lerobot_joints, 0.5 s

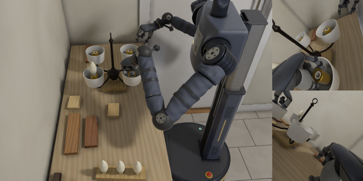R joints -29 24 35 131 79 -55 -40, 393 -324 963, 47 24 -85, 76 38 53, 32, tips 15 14 124, 15 79 126, 6 44 74, -10 40 66, -21 39 60. L joints 46 30 -51 126 48 -86 23, 435 28 996, 0 0 -100, -67 75 0, 8, tips -5 -31 124, 33 -63 125, 7 -45 70, -10 -42 61, -21 -41 56. Torso joints 737. Base. Camera 390 1093 1894, 2 -72 -69, -100 -2 0
{"right_j1.pos": -29.0, "right_j2.pos": 23.7, "right_j3.pos": 35.3, "right_j4.pos": 130.9, "right_j5.pos": 78.5, "right_j6.pos": -55.1, "right_j7.pos": -40.2, "right_grip.pos": 33, "right_thumb_x.pos": 15.2, "right_thumb_y.pos": 14.4, "right_thumb_z.pos": 124.1, "right_index_x.pos": 15.3, "right_index_y.pos": 79.4, "right_index_z.pos": 125.5, "right_middle_x.pos": 6.3, "right_middle_y.pos": 43.6, "right_middle_z.pos": 74.4, "right_ring_x.pos": -9.9, "right_ring_y.pos": 40.4, "right_ring_z.pos": 66.0, "right_little_x.pos": -21.5, "right_little_y.pos": 39.3, "right_little_z.pos": 59.7, "left_j1.pos": 46.1, "left_j2.pos": 29.8, "left_j3.pos": -50.9, "left_j4.pos": 125.6, "left_j5.pos": 48.0, "left_j6.pos": -86.3, "left_j7.pos": 23.3, "left_grip.pos": 9, "left_thumb_x.pos": -4.6, "left_thumb_y.pos": -30.5, "left_thumb_z.pos": 124.0, "left_index_x.pos": 33.3, "left_index_y.pos": -62.8, "left_index_z.pos": 125.1, "left_middle_x.pos": 6.7, "left_middle_y.pos": -44.9, "left_middle_z.pos": 69.6, "left_ring_x.pos": -9.8, "left_ring_y.pos": -42.2, "left_ring_z.pos": 61.3, "left_little_x.pos": -21.4, "left_little_y.pos": -40.8, "left_little_z.pos": 56.1, "t1.pos": 737.5, "forward.pos": 0.0, "left.pos": 0.0, "turn_left.pos": 0.0}

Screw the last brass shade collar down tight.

{"right_j1.pos": -29.0, "right_j2.pos": 23.7, "right_j3.pos": 35.3, "right_j4.pos": 130.9, "right_j5.pos": 78.5, "right_j6.pos": -55.1, "right_j7.pos": -40.2, "right_grip.pos": 33, "right_thumb_x.pos": 15.4, "right_thumb_y.pos": 14.3, "right_thumb_z.pos": 124.1, "right_index_x.pos": 15.3, "right_index_y.pos": 79.4, "right_index_z.pos": 125.5, "right_middle_x.pos": 6.1, "right_middle_y.pos": 43.5, "right_middle_z.pos": 74.6, "right_ring_x.pos": -10.0, "right_ring_y.pos": 40.2, "right_ring_z.pos": 65.5, "right_little_x.pos": -21.1, "right_little_y.pos": 39.6, "right_little_z.pos": 59.6, "left_j1.pos": 46.1, "left_j2.pos": 29.8, "left_j3.pos": -50.8, "left_j4.pos": 125.5, "left_j5.pos": 48.1, "left_j6.pos": -86.3, "left_j7.pos": 23.3, "left_grip.pos": 23, "left_thumb_x.pos": 14.7, "left_thumb_y.pos": -22.8, "left_thumb_z.pos": 123.7, "left_index_x.pos": 15.1, "left_index_y.pos": -70.4, "left_index_z.pos": 124.7, "left_middle_x.pos": 6.7, "left_middle_y.pos": -44.9, "left_middle_z.pos": 69.7, "left_ring_x.pos": -9.9, "left_ring_y.pos": -42.1, "left_ring_z.pos": 60.8, "left_little_x.pos": -21.7, "left_little_y.pos": -40.8, "left_little_z.pos": 55.8, "t1.pos": 737.5, "forward.pos": -0.1, "left.pos": 0.0, "turn_left.pos": 0.0}
